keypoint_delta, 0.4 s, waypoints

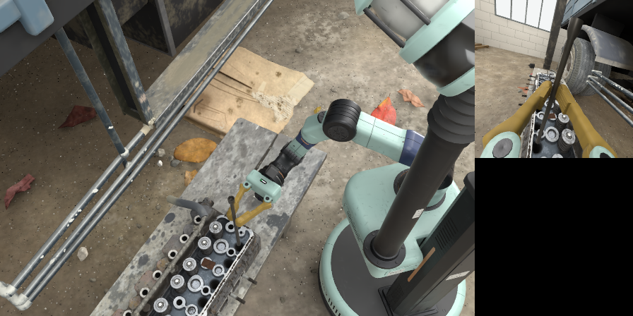R -68 902 443, -64 1 -77, -77 0 64, 9. Camera 1484, -6 83 56, 100 7 0

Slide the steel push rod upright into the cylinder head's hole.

R500546502496500504503500498
